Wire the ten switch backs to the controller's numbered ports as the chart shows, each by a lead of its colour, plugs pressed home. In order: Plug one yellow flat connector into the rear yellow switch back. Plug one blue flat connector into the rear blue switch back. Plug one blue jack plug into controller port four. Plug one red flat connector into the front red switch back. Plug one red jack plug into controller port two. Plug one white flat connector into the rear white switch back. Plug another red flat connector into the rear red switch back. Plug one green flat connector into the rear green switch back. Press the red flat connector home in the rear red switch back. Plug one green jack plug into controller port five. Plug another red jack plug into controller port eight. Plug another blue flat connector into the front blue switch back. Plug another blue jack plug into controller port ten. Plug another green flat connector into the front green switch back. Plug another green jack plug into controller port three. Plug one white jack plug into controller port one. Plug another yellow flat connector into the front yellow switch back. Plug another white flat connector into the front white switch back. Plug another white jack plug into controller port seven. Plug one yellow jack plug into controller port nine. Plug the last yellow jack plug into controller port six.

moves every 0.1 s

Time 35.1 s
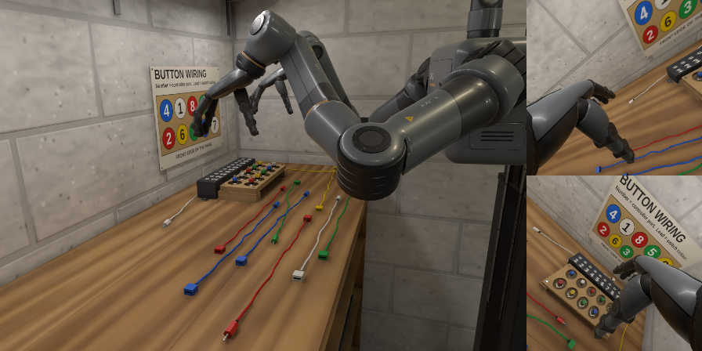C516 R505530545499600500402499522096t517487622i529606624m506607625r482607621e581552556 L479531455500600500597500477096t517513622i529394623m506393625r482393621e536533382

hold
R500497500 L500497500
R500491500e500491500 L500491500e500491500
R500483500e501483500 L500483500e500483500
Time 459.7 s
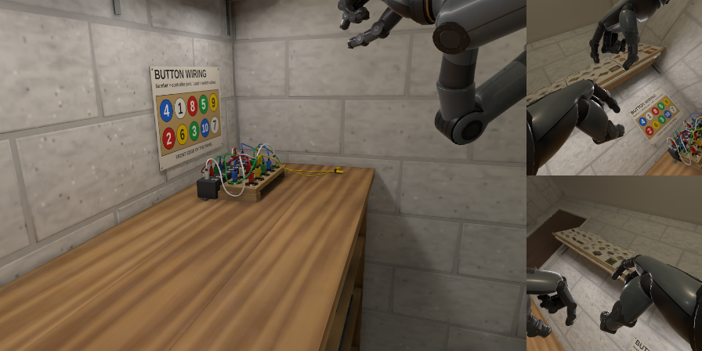C516 R545456442420557479445418485043t517506619i527587620m506544575r487540567e618532476 L539484429448557564536582456011t517473623i525434625m506457574r487460566e604464303

R501500501 B500500419
B500500417
B500500416
B500499417
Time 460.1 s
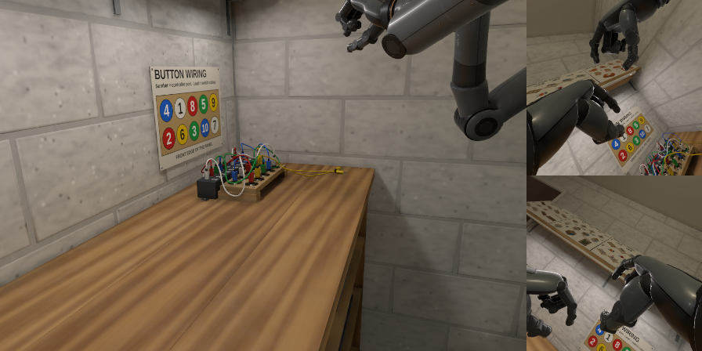C516 R557457473418557499443418499043t517506619i527587620m506544575r487540567e636532488 L547484462465557575524582448011t517473623i525434625m506457574r487460566e580464323

B500499417
B500499419
B500499422
B500499426
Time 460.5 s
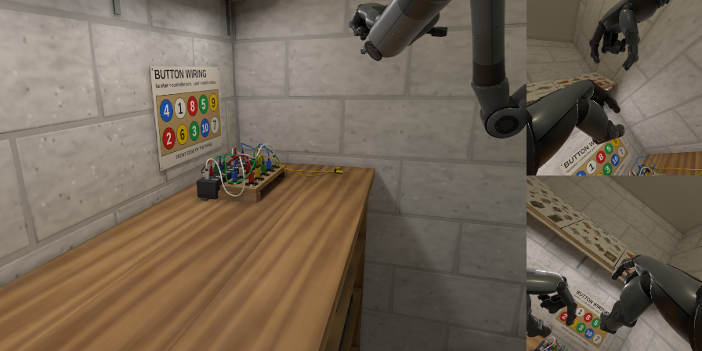C516 R575457499420557519445418512043t517506619i527587620m506544575r487540567e656532495 L563484491484557581511582444011t517473623i525434625m506457574r487460566e562464349

B499499430
B499499436
B500499442
L500500499 B500499448
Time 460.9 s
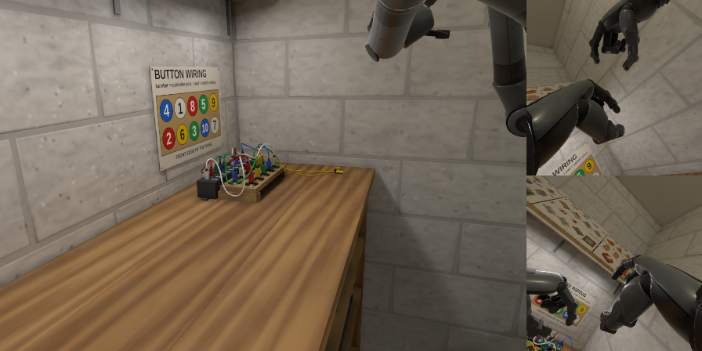C516 R594456516425557534448418522043t517506619i527587620m506544575r487540567e673532497 L581484510500557582500582443011t517473623i525434625m506457574r487460566e552464372

R499500500 B500499455
L499500499 B500499463
R499500499 L499499499 B500499472
B499499481
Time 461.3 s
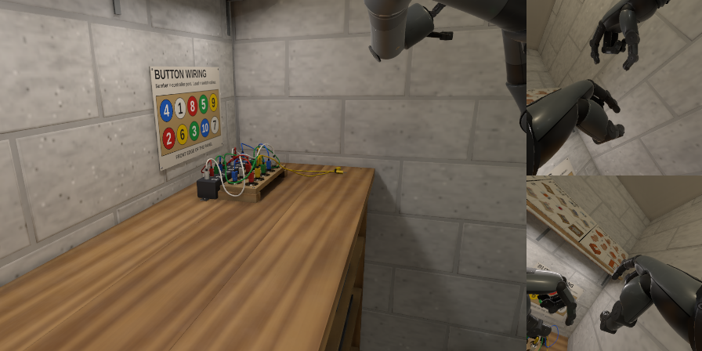C516 R605457524429557541451418528043t517506619i527587620m506544575r487540567e683532497 L591484520508557582494582443011t517473623i525434625m506457574r487460566e548464387

R499499498 B499499489
L499500498 B502499496
R499500499 B509499502
B521499508
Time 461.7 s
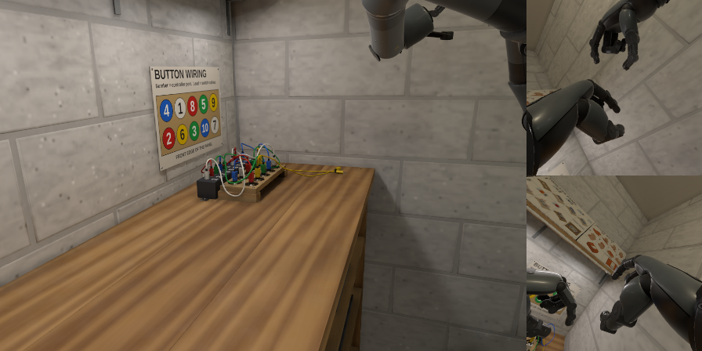C516 R606456526430556543451417528043t517506619i527587620m506544575r487540567e684532498 L592484522510557582493582444011t517473623i525434625m506457574r487460566e547464391

B534500515
B545501522
R496503506 B553501525
L497501501 B559502524
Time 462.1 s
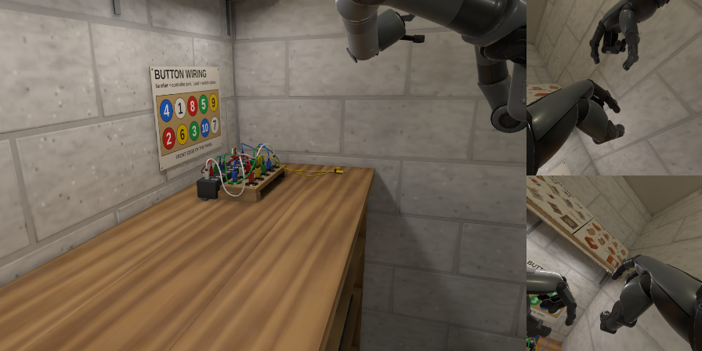C516 R595457541428557541450418527043t517506619i527587620m506544575r487540567e674532514 L581484536507557582495582443011t517473623i525434625m506457574r487460566e540464403

B562502525
B563502524
B561502521
L500500501 B556502521
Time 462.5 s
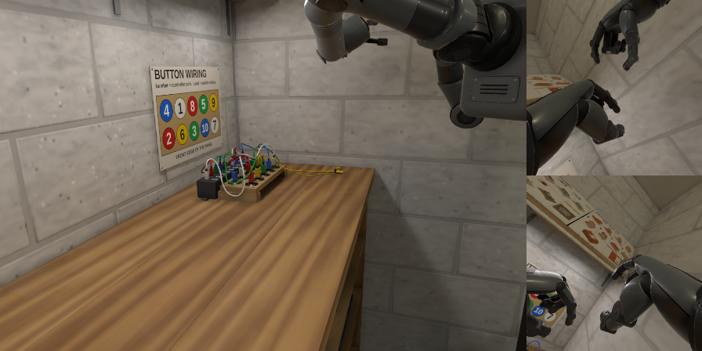C516 R574457563426557536448418524043t517506619i527587620m506544575r487540567e657532539 L560484557502557582499582443011t517473623i525434625m506457574r487460566e530464419

B549502517
B540502513
B528502509
B515502504
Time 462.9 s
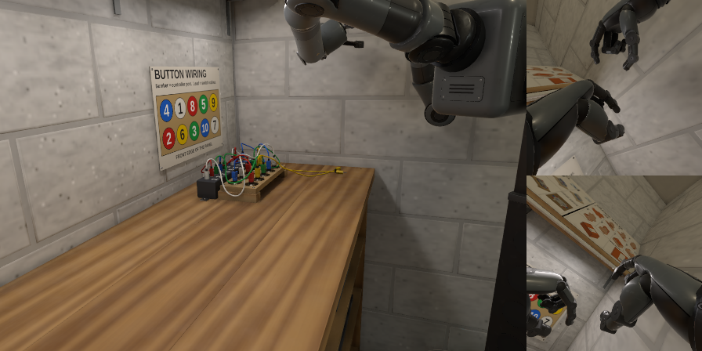C516 R561457573424557532447418522043t517506619i527587620m506544575r487540567e644532554 L548485567499557582502582443011t517473623i525434625m506457574r487460566e523464429

hold
hold
hold
hold
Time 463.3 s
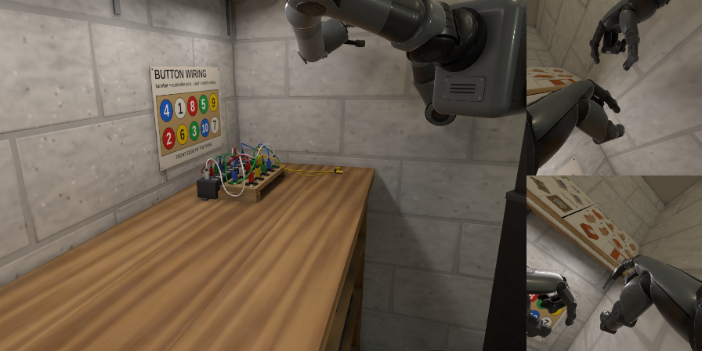C516 R562456572424556533448417522043t517506619i527587620m506544575r487540567e643532555 L549484566498557582501582443011t517473623i525434625m506457574r487460566e522464430

hold
L499501502
hold
hold
